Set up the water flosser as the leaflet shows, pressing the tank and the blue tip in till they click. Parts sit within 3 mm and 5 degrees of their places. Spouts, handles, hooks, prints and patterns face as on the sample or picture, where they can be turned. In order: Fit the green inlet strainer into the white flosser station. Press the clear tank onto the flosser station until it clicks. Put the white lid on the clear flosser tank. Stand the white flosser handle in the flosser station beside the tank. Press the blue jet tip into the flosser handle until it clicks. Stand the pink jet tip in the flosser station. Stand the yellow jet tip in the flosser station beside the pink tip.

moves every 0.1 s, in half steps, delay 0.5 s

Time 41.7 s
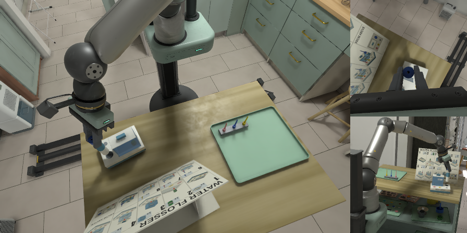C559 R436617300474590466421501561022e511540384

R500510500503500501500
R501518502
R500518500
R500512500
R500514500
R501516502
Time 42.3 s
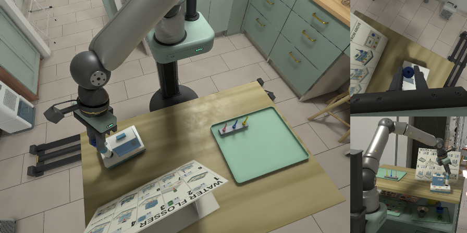C559 R436620300474590466421500561022e511541383

R501516502
R500516500
hold
hold
hold
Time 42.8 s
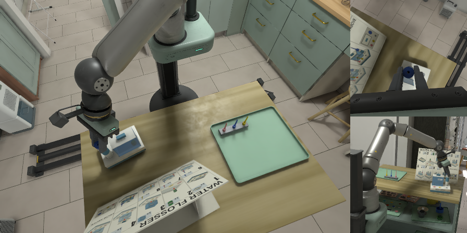C559 R436624300474590467421500561022e511542381

R500500500500502500510
hold
hold
hold
R500492500
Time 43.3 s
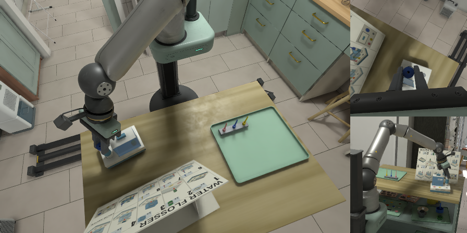C559 R436627300474590467421500561022e511543381

R500476500
R512458503502494499500
R535448508504484498500
R561454513504478498500
R585474517504476498500
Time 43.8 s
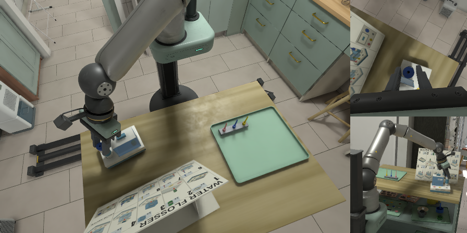C559 R436626300473590467422500562032e511543381

R602492519504474498488
R604500520504476498500
R605504521504478498500
R605506521502478499500
R602506520502478499500
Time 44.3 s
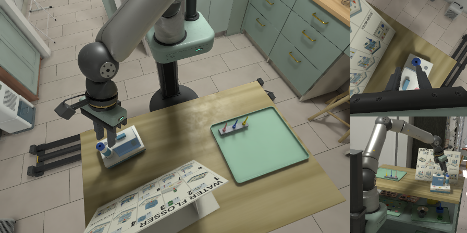C559 R449616303479592465413499550032e515535390

R602508520502478499500
R604510520501480497500
R603512522501480497500
R602514520500478500500
R602514520500478500500
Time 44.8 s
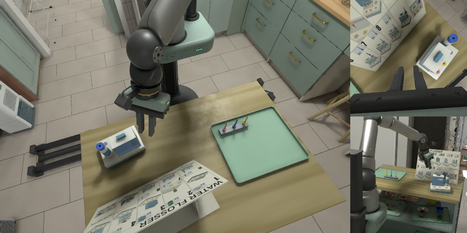C559 R478616309488592464404499530020e524528404

R602516520499480498500
R602516520499480498500
R602516520499478498500
R602520520499476498500
R595522519497476499500
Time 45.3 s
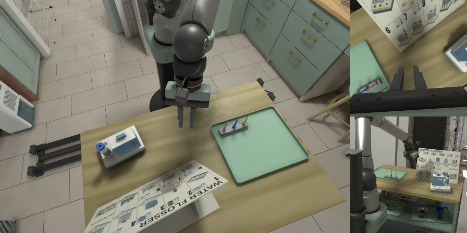C559 R506620314496593462400500510020e531526415

R590522517496476500500
R566520513497480499500
R537516507497484499500
R514510502497490499500
R505504502500496500500
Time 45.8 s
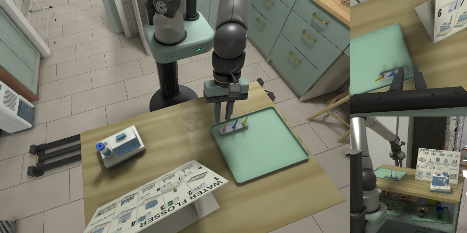C559 R534625320505592461401500488020e536526421

hold
hold
hold
R499516503
R500536504
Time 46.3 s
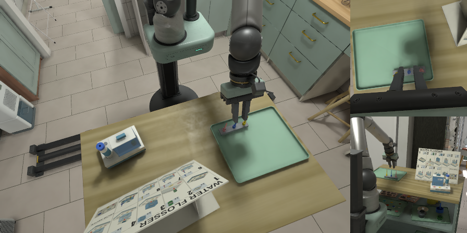C559 R544629322510591460403500476020e536526422

R499552503
R501556502
R501544502
R501526502
R498512501
hold
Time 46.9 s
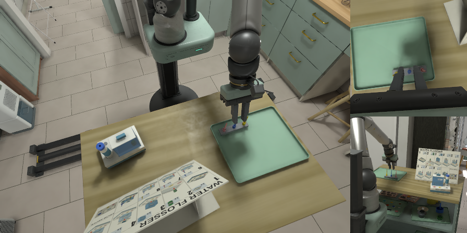C559 R544634323510591460403500476020e537528419

hold
R500500500500500500480
hold
hold
hold
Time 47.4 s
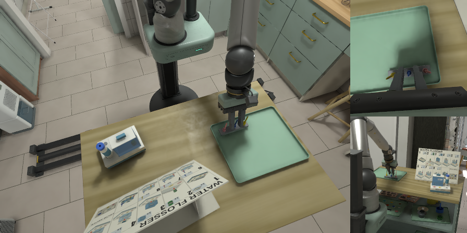C559 R544642323510591460403500476020e537530415

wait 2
R502488499
R500472500
R496452500
R488436497500502500500
R468424493500506500500
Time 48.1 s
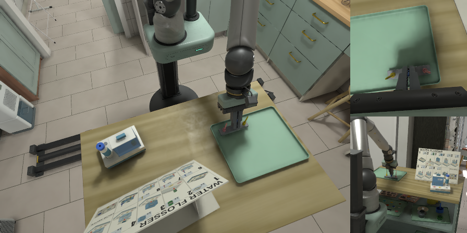C559 R544642323510591460403500476003e537530415

R448420489500508500500
R431426486500510500500
R419438483500512500500
R409450481500514500500
R405458481500514500500
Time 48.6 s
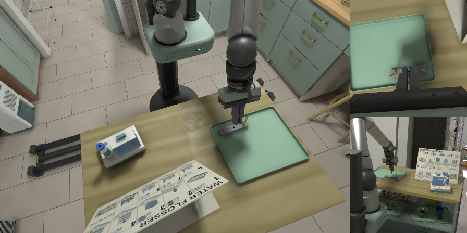C559 R542630323510591460403500477003e535525422

R402466480500514500500
R400472480500516500500
R399478479501516502500
R398482480501516502500
R398488480500516500500
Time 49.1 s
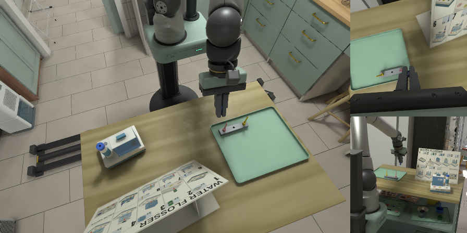C559 R520613318505591459401501488003e526520423

R396490480500516500500
R397494478498514501500
R397498478498514501500
R395500479500516500500
R398504480500516500500
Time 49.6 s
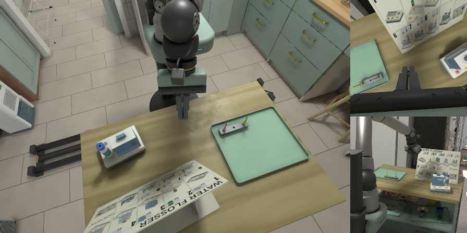C559 R493606312499591459400500503003e519520415

R398508480500516500500
R399512479500516500500
R407518482500514500500
R420522485498512501500
R445522491498508501500
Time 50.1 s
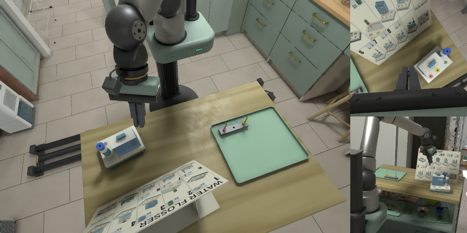C559 R464605306493591460402501517003e511524402

R472520493
R490512498500502500500
hold
R500500500
hold
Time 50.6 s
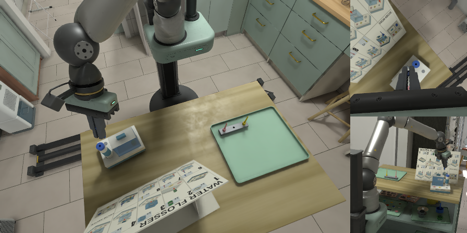C559 R439610302488591461405501530003e502531390

R499502498
R497510495
R497518488499500498500
R498520490
R498516496
R500514500
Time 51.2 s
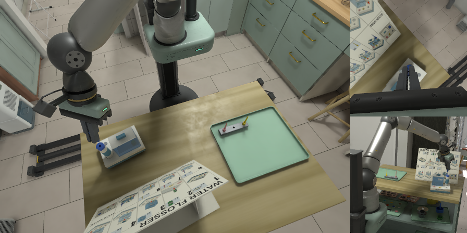C559 R437612301488591461405501531003e501532389

R501516502
R503514501
R502510499500500500500
R502510499
hold
